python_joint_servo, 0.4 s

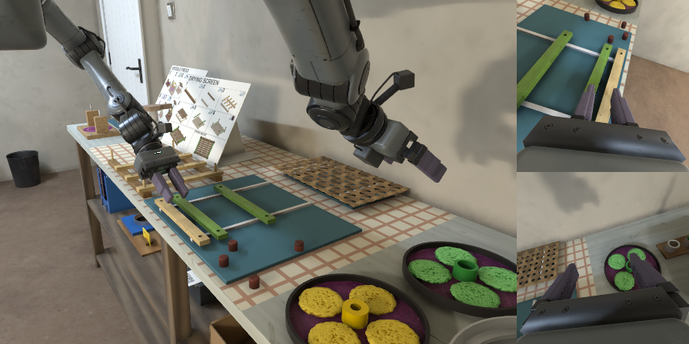R joints 89 69 -124 106 -3 -37 -74, 600 -396 209, 82 -6 -57, -8 -100 0, 94. L joints 46 49 -105 114 -4 -13 -138, 310 19 64, 19 -76 -62, -97 -24 -1, 31. Torso joints 512. Base. Camera 50 -813 418, 48 81 -33, 86 -50 0
right.servo_j([1.559, 1.204, -2.167, 1.853, -0.060, -0.644, -1.286])
right.gripper.move(0.094)
left.servo_j([0.811, 0.856, -1.833, 1.993, -0.074, -0.219, -2.402])
left.gripper.move(0.031)
torso.move(0.512)
base.move(0.000, 0.000, 0.000)

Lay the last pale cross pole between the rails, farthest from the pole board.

left.servo_j([0.865, 0.713, -1.829, 1.924, -0.209, -0.177, -2.391])
